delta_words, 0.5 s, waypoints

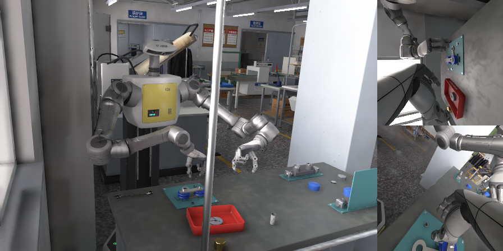R 63 600 1366, -1 100 0, 88 1 47, 42, tips 13 19 135, 25 84 137, 6 71 131, -11 43 71. L 271 525 1270, -11 64 -76, 99 4 -10, 43, tips 12 -10 134, 16 -91 135, 7 -47 80, -11 -43 71. Camera 678, 1 25 97, 100 -4 0

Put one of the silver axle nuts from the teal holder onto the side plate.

R right 0 open 31t496470498i492528497m500475452r500500499 L open 1t500501500i500499500m500500500r500500500
